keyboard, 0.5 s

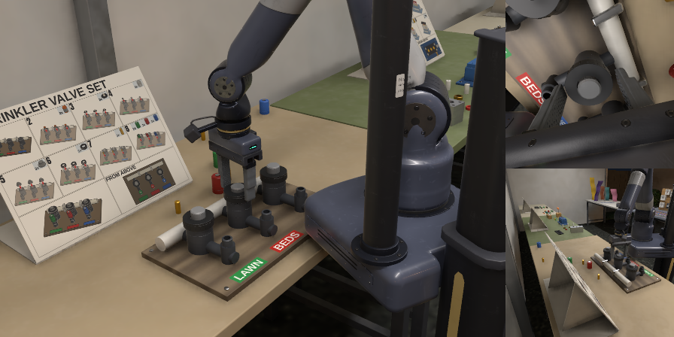R -57 553 1033, 0 100 0, -64 0 77, 67. Base. Camera 646, -2 44 90, 100 5 0

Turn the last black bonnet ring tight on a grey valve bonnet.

> q60
